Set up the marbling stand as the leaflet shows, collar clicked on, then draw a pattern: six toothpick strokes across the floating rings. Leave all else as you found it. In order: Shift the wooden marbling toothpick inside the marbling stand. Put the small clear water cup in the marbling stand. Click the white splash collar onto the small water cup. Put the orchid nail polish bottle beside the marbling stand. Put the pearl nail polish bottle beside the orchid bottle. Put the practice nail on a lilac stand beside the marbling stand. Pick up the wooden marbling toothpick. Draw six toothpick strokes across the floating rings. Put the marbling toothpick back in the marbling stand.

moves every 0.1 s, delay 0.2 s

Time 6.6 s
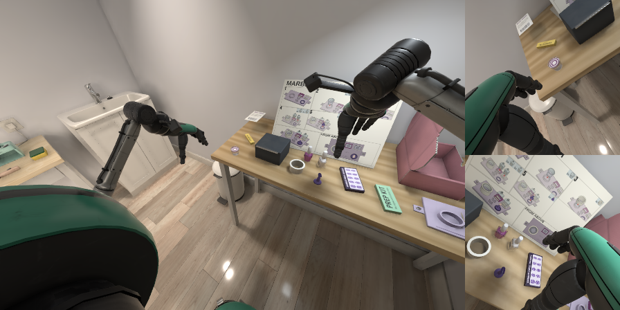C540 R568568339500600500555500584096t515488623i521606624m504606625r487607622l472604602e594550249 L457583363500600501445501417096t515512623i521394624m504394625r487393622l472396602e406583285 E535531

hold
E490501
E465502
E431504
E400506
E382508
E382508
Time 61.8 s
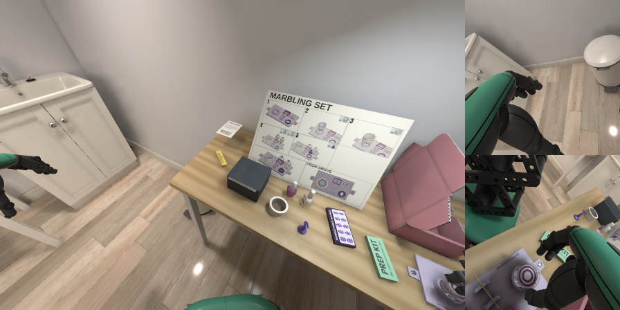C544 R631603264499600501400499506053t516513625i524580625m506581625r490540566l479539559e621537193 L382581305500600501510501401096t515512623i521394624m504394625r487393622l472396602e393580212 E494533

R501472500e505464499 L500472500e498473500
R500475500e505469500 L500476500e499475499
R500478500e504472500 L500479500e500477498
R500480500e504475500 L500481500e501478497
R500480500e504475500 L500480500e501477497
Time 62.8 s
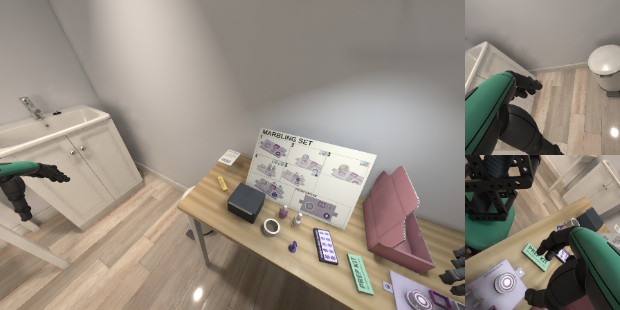C538 R630605275499600502400499506053t516513625i524580625m506581625r490540566l479539559e624533204 L381583316500600501511501401096t515512623i521394624m504394625r487393622l472396602e391581222 E494533

R500480500499500500500e503473502 L500480501e500477499
R500482500e504472503 L500482500e501478498
R500487500e504474504 L500489500499500500500e502482497
Re502483503 Le502490498
hold
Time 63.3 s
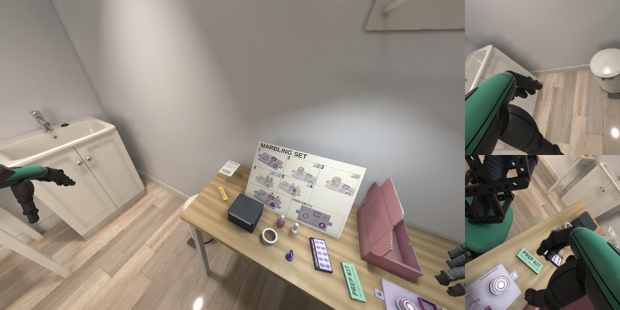C536 R630608279499600501400499506053t516513625i524580625m506581625r490540566l479539559e626531209 L381586320500600501511501401096t515512623i521394624m504394625r487393622l472396602e391582225 E494533

hold
hold
hold
E499501
E484508
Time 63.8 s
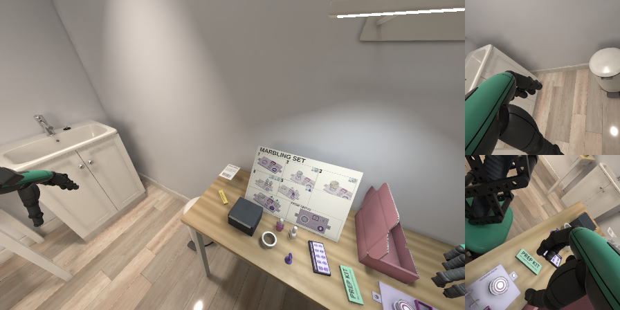C536 R630609279499600501400499506053t516513625i524580625m506581625r490540566l479539559e626531210 L380588321500600500511500401096t515512623i521394624m504394625r487393622l472396602e391584225 E494533

E455521
E422536
E398547
E392550
E408543
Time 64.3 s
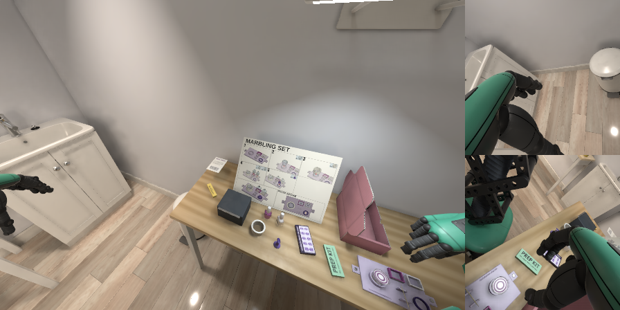C541 R618607303499600501401499487053t516513625i524580625m506581625r490540566l479539559e627530234 L365586296500600500530500404096t515512623i521394624m504394625r487393622l472396602e394582205 E483538

E440528
hold
hold
hold
hold
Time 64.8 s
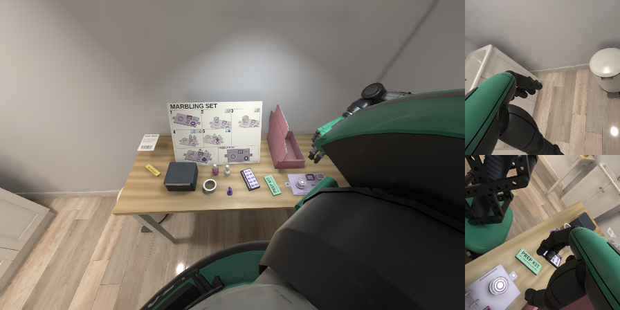C550 R583604343499600500413499451053t516513625i524580625m506581625r490540566l479539559e617527282 L351583243500600500563500422096t515512623i521394624m504394625r487393622l472396602e412579168 E461548

hold
hold
R489502498500501499500t499497500i500503500m500503500
R477505496500503499500t499492500i500509500m500508500
R463509494500506500500t500491500m500508500
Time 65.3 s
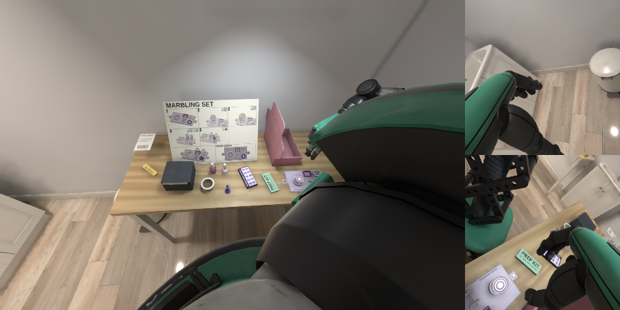C551 R582604343499600500413499451053t515513625i524580625m506581625r490540566l479539559e617527283 L351583242500600500563500423096t515512623i521394624m504394625r487393622l472396602e412579168 E461549

R454513494500509500500
R449517495500512500500
R449519496500512500500
R449521497500512501500
R450522498501512501500
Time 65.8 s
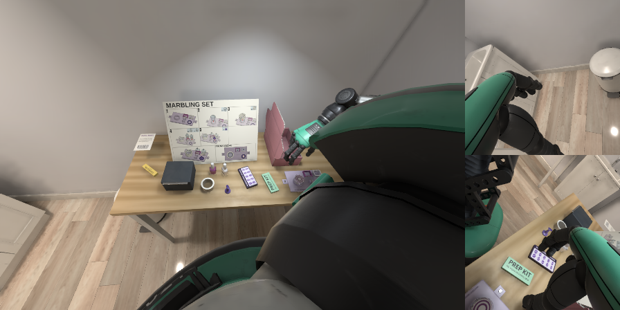C551 R561611341500600500407501464070t515504625i524589625m506589625r490540566l479539559e616527287 L351583242500600500563500423096t515512623i521394624m504394625r487393622l472396602e412579168 E461549

R449522498501512501500
R449521499501512500500
R449520499500512500500
R450518499500511500500
R454516499501510501500
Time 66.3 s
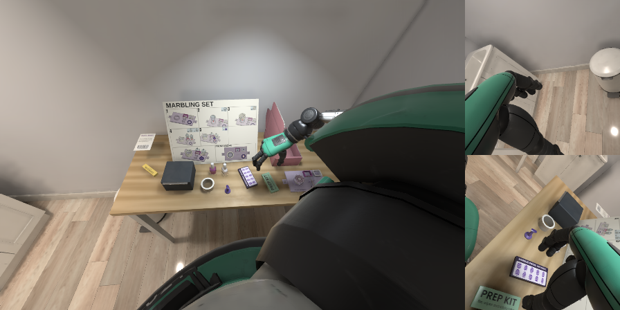C551 R535622339501600500401501484071t515504625i524589625m506589625r490540566l479539559e610529302 L351583242500600500563500423096t515512623i521394624m504394625r487393622l472396602e412579168 E461549

R459514499501509501500
R463512499501508501500
R466510498501507500500
R470510498500507500500
R471510499500506500500
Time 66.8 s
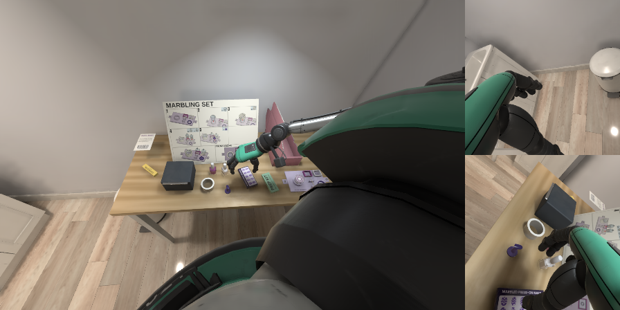C551 R513630338500600500400500500071t515504625i524589625m506589625r490540566l479539559e600535317 L351583242500600500563500423096t515512623i521394624m504394625r487393622l472396602e412579168 E461549

R472510499501506501500
R471509498501506501500
R471510497500507500500
R469512497500507500500
R465515496500506500500
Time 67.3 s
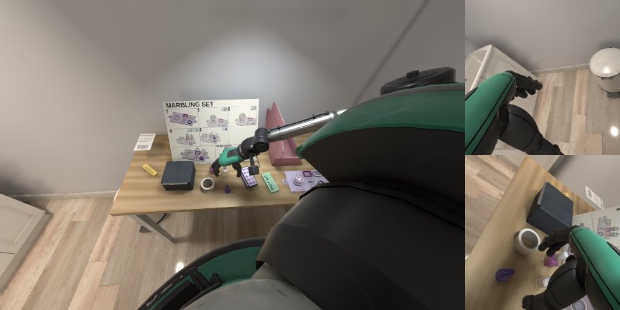C551 R498636337500600500401500511071t515504625i524589625m506589625r490540566l479539559e590542326 L351583242500600500563500423096t515512623i521394624m504394625r487393622l472396602e412579168 E461549

R462517495500504500500e466520517
R466515494
R474512495501501500500
R487507497
hold
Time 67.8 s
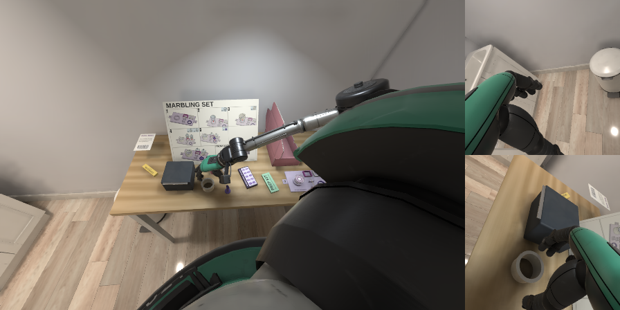C551 R481643334501600500402501519071t515504625i524589625m506589625r490540566l479539559e575551333 L351583242500600500563500423096t515512623i521394624m504394625r487393622l472396602e412579168 E461549

hold
hold
R503508501
R505516502
R504521502
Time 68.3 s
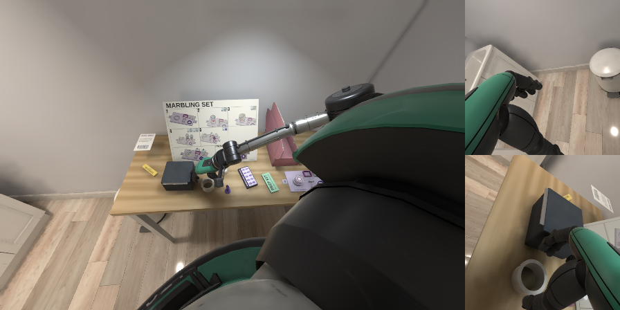C551 R478645334501600500402501519071t515504625i524589625m506589625r490540566l479539559e574552333 L351583242500600500563500423096t515512623i521394624m504394625r487393622l472396602e412579168 E461549

R501519501500500501500
R500512500
hold
hold
Rt500501500i500497500m500497500
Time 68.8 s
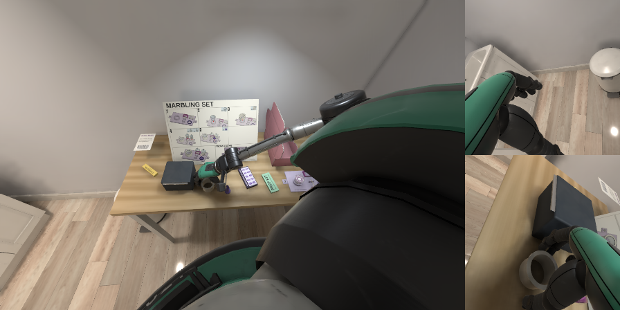C551 R480653335500600500402500519071t515504625i524589625m506589625r490540566l479539559e573556332 L351583242500600500563500423096t515512623i521394624m504394625r487393622l472396602e412579168 E461549

Rt500503500i500495500m500495500
Ri500495500
Rt500503500i500495500m500495500
Rt500503500i500495500m500495500
Ri500495500m500495500
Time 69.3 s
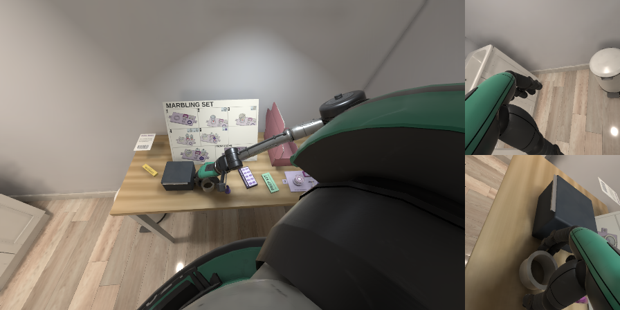C551 R480653335500600500402500519063t515506625i524584625m506585625r490540566l479539559e573556332 L351583242500600500563500423096t515512623i521394624m504394625r487393622l472396602e412579168 E461549

Rt500503500i500495500m500495500
Rt499503500i500495500m500495500
Rt499503500i500495500m500495500
Rt500504500i500495500m500495500
Rt500504500i500495500m501495500
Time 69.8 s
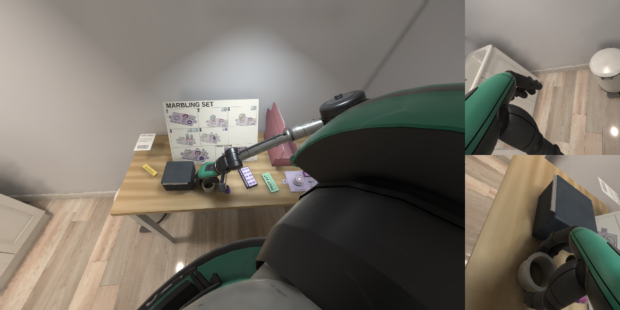C551 R480653335500600500402500519051t515510625i524576625m506577626r490540566l479539559e573556332 L351583242500600500563500423096t515512623i521394624m504394625r487393622l472396602e412579168 E461549

Rt500501500i500499500m501499500
Rt501514499i499494499m500494498r500500499l500500499
Rt502528495i498488497m499488496r500500497l500500497
Rt503537491i498483496m499483494
Rr500500497l501500497
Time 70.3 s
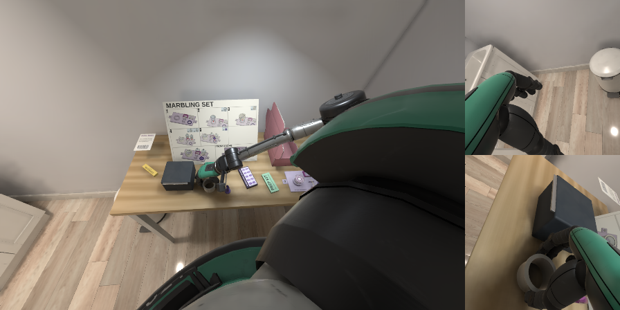C551 R480653335500600500402500519046t515512625i524573625m506574625r490540565l479539559e573556332 L351583242500600500563500423096t515512623i521394624m504394625r487393622l472396602e412579168 E461549

Rt503537490i498479495m500480493r500500497
Rl501501498
Rr500500497l500500498
hold
Rr500501497l500500498
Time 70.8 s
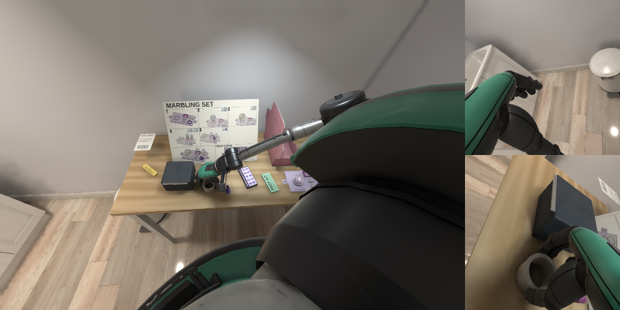C551 R480653335500600500402500519044t515514625i525572626m507573625r490540561l479540555e573556332 L351583242500600500563500423096t515512623i521394624m504394625r487393622l472396602e412579168 E461549

hold
Re503505497
Rr500501498l500501499e507511492
Re509515489
R501500500e509516488
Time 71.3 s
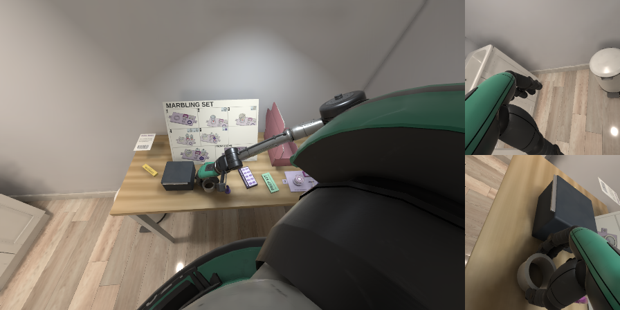C551 R480653335500600500402500519044t515514625i525572626m507573625r490541557l479540552e574558331 L351583242500600500563500423096t515512623i521394624m504394625r487393622l472396602e412579168 E461549

Rr499502499l500501499e509517487
Re508517486
Re507518485
Re507519484
Re506520483
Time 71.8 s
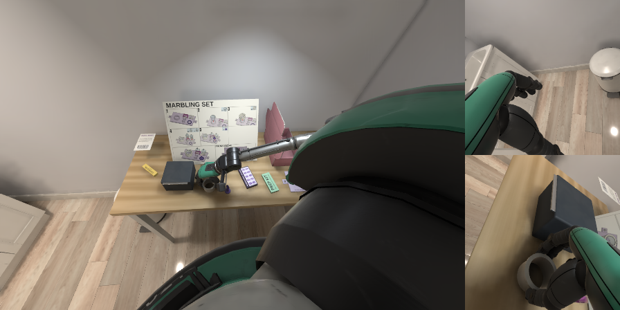C551 R480653335500600500402500519044t515514625i525572626m507573625r490543556l478542551e579567324 L351583242500600500563500423096t515512623i521394624m504394625r487393622l472396602e412579168 E461549

Re505521481
Re504522479
R500501499e502523476
Re500525474
Re498526471
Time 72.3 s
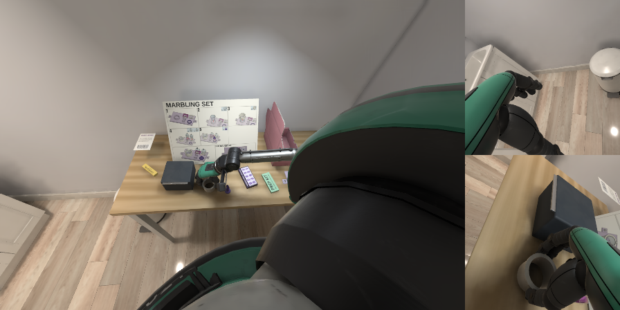C551 R480653335500600500402500519044t515514625i525572626m507573625r490543556l478542551e581577314 L351582242500600500563500423096t515512623i521394624m504394625r487393622l472396602e412578168 E461549

Re495527468
Re491527465
Re487527464
R500501499500499499500e485525465
Re489516477
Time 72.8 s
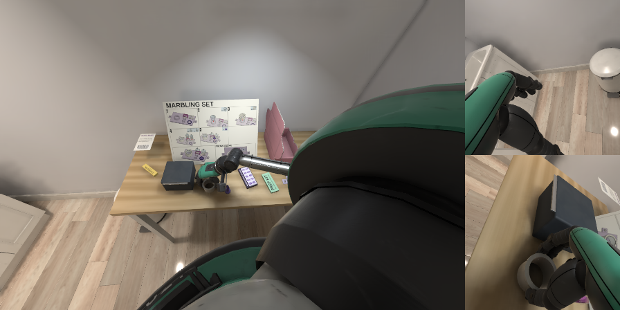C551 R480653335500600500402500520044t515514625i525572626m507573625r490543556l478542551e579591297 L351583242500600500563500423096t515512623i521394624m504394625r487393622l472396602e412579168 E461549

hold
hold
R500490500500500500500
R501479499
R509469500
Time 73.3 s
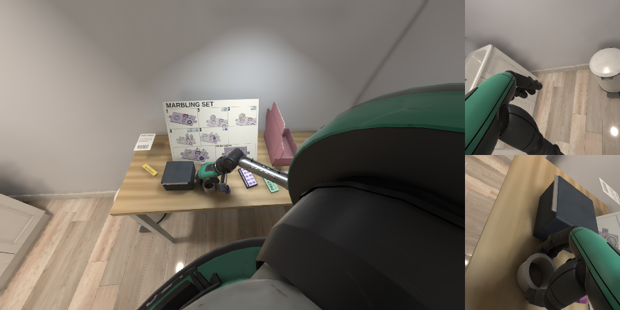C551 R480653335500600500402500519044t515514625i525572626m507573625r490543556l478542551e576595291 L351583242500600500563500423096t515512623i521394624m504394625r487393622l472396602e412579168 E461549

R520466500
R533467501
R543470501e537475494
R549476501e539472488
R551481499e538470482
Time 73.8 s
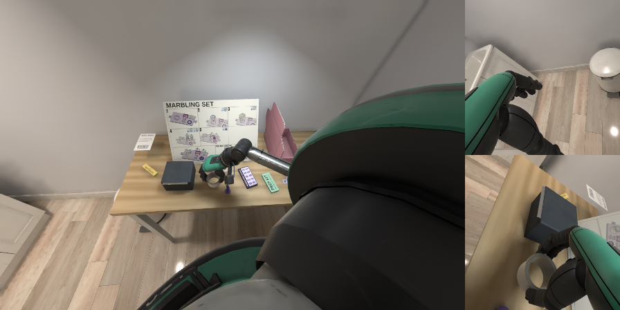C551 R490637335500600500402500519044t515514625i525572626m507573625r490543556l478542551e589586291 L351583242500600500563500423096t515512623i521394624m504394625r487393622l472396602e412579168 E461549

R552486498e535471475
R553489496t504537490i497480494
R554492494500502500500
R554493493500504500500e516483453
R555495493499508499500e502497443
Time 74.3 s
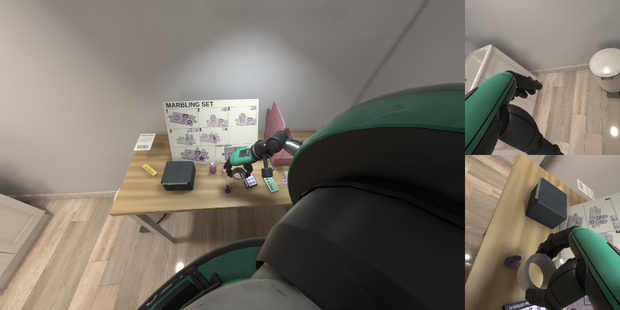C551 R517629334500600500402500519044t515514625i525572626m507573625r490543556l478542551e606572276 L351583242500600500563500423096t515512623i521394624m504394625r487393622l472396602e412579168 E461549

R555496493499511499500e487510436
R555498494500513499500e475517438
R555501495500513500500e471518448
R555504499499513500500e473515463
R555506503499513500500e483508478
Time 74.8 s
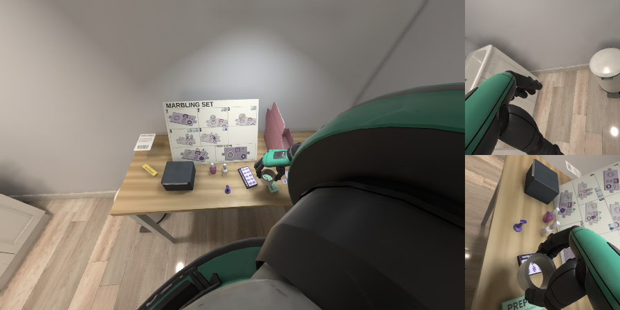C550 R545626331500600501407500536044t516514625i525572626m507573625r490543556l478542551e600576247 L351583242500600500563500423096t515512623i521394624m504394625r487393622l472396602e412579168 E461549

R553509510499513499500e493503492
R551513517499513499500e497506503
R544515524500513500500e496511513
R536518525500511500500e497512517
R521521517500507499500
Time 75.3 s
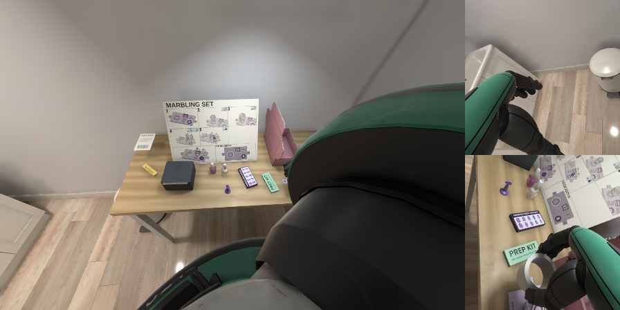C551 R572631336500600500417500556044t516514625i525572626m507573625r490543556l478542551e595580244 L351583242500600500563500423096t515512623i521394624m504394625r487393622l472396602e412579168 E461549

R507521507
R500514501
hold
hold
hold
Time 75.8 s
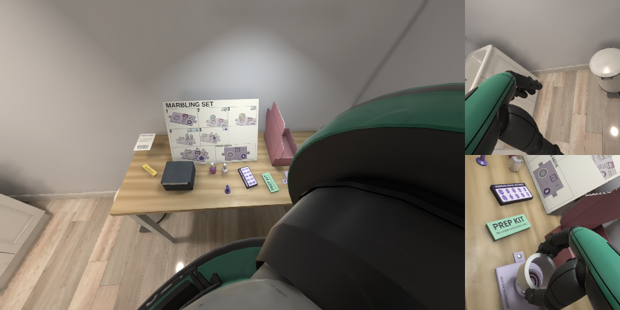C551 R579639342500600500422501563044t516514625i525572626m507573625r490543556l478542551e593583247 L351583242500600500563500423096t515512623i521394624m504394625r487393622l472396602e412579168 E461549

R506502503502500502500
R512503505504500505500
R511504503504501506500
R506505500504501506500
R503506498505500506500
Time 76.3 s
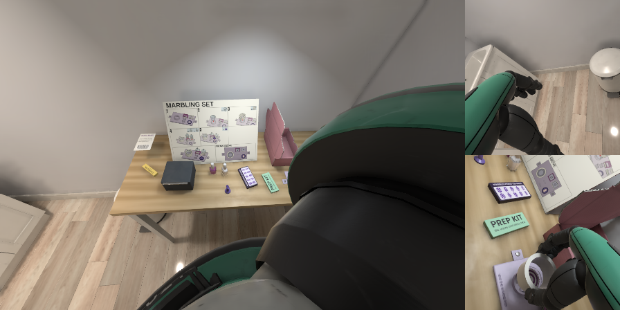C551 R582640343496600503422495563044t516514625i525572626m507573625r490543556l478542551e593584248 L351583242500600500563500423096t515512623i521394624m504394625r487393622l472396602e412579168 E461549

R502505499506500506500 L500500500
R500503500504500504500
R498502502501500501500
R497503502497500497500
R498505502495500494500
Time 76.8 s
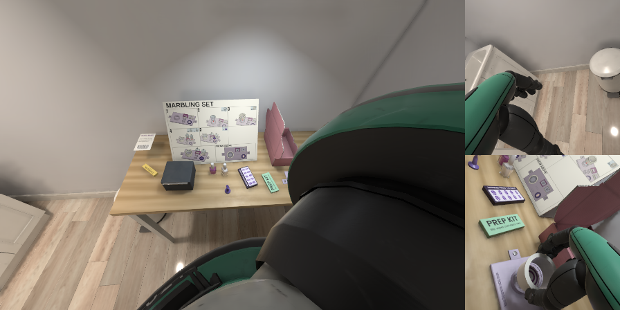C551 R583642343487599510423483562044t516514625i525572626m507573625r490543556l478542551e590586247 L351583242500600500563500423096t515512623i521394624m504394625r487393622l472396602e412579168 E461549

R499507502495500493500
R499508501496500494500
R499507501497500496500
R499506500497500498500
R499503500
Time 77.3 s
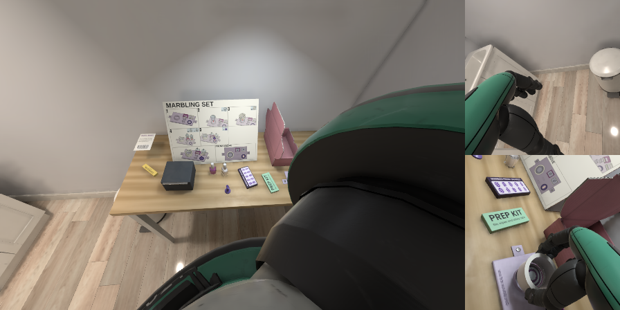C551 R582646344496600503422495563044t516514625i525572626m507573625r490543556l478542551e592585249 L351583242500600500563500423096t515512623i521394624m504394625r487393622l472396602e412579168 E461549

R500501500500500499500
hold
hold
hold
R499500500
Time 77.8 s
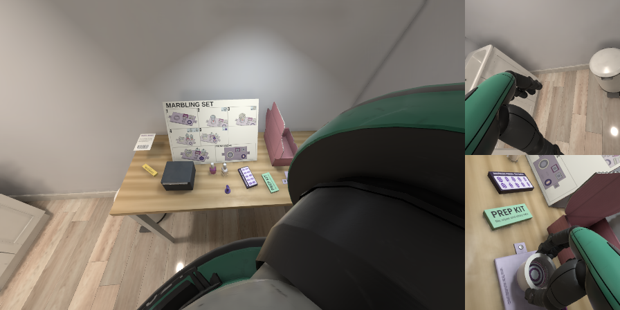C551 R582647344498600502422497563044t516514625i525572626m507573625r490543556l478542551e592585250 L351583242500600500563500423096t515512623i521394624m504394625r487393622l472396602e412579168 E461549

hold
R499503500499500500500
R500505500
R500505500
R500503500
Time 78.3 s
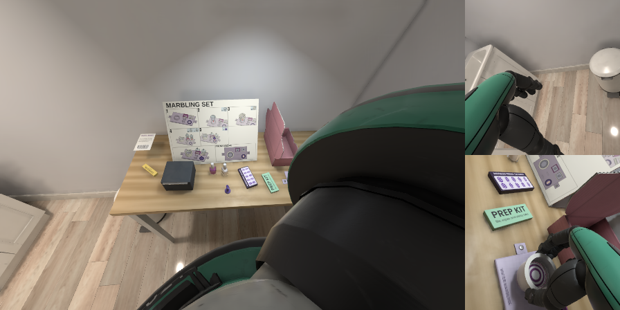C551 R582648344498600501422498563044t516514625i525572626m507573625r490543556l478542551e592585250 L351583242500600500563500423096t515512623i521394624m504394625r487393622l472396602e412579168 E461549

hold
hold
R500500500
hold
hold
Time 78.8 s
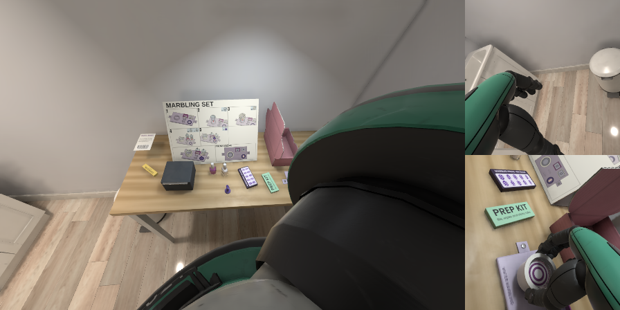C551 R582649343498600501422498563044t516514625i525572626m507573625r490543556l478542551e592586250 L351583242500600500563500423096t515512623i521394624m504394625r487393622l472396602e412579168 E461549

R500502500
R500505500
R501507500
R501507499
R500508499
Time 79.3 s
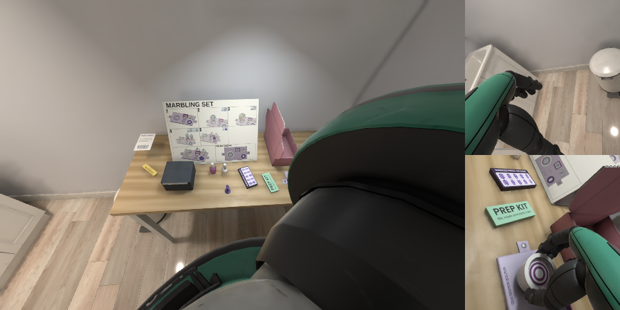C551 R582651344498600501422498563044t516514625i525572626m507573625r490543556l478542551e591586251 L351583242500600500563500423096t515512623i521394624m504394625r487393622l472396602e412579168 E461549

R500510499
R501512499m499482494
R501513499
R501514499
R501514498
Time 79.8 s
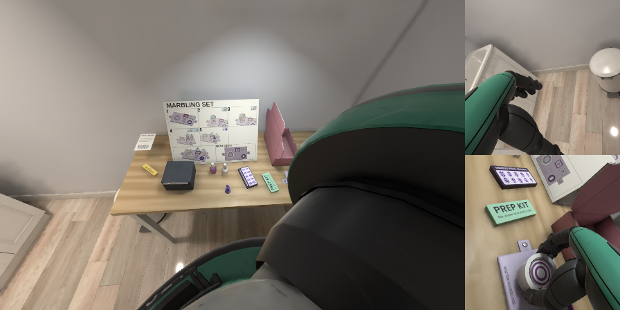C550 R582652345498600502422497563044t516513625i525571625m507572625r490543556l478542551e591587252 L351583242500600500563500423096t515512623i521394624m504394625r487393622l472396602e412579169 E461549

hold
hold
R502507498t503543487i497480494m499480493
R502502498t502534492i498484496m499485495
R502501498t500512499i499494499m500494499
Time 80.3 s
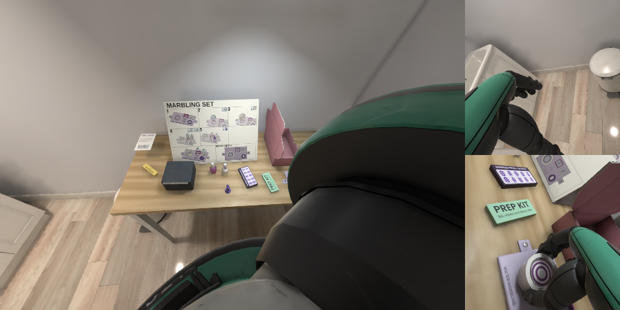C550 R582652345498600502422497563043t516512624i525570625m506571624r490543556l478542551e591587252 L351583242500600500563500423096t515512623i521394624m504394625r487393622l472396602e413579169 E461549

Rt500499500i500500499m501500500
Rt500498500i500501500m500501500
R501502499500500500500t500498500i500501500m500501500
Rt500498500i500501500m500501500
Rt500496500i500506500m500506500r500499501l500499501
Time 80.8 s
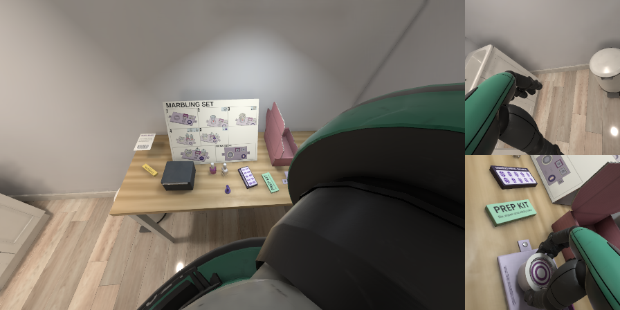C551 R582651344498600501422497563048t516511625i525574625m506574625r490543556l478542551e591586251 L351583242500600500563500423096t515512623i521394624m504394625r487393622l472396602e412579168 E461549

Rt500493500i499514500m500513500r500499502
Rt499496500m500512500r500498506l501498505
Rt499499500i499507500m500506500r500499504l501499503
Ri500501500r500499506l501499506
Rt500501500r500499505
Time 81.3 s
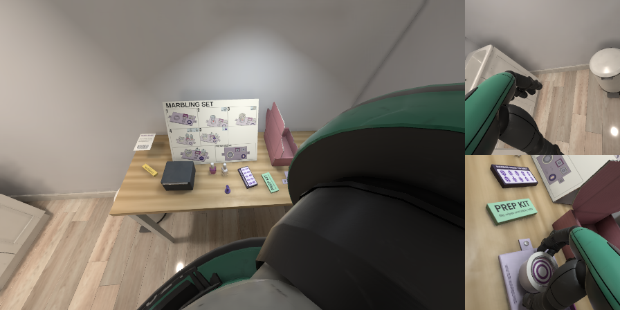C551 R582652343498600501422497563067t516505625i524587625m506587625r490541560l478540554e591586251 L351583242500600500563500423096t515512623i521394624m504394625r487393622l472396602e412579168 E461549

Rt500501500
Rl500500502
Rr500500501
R500498500
R500489500
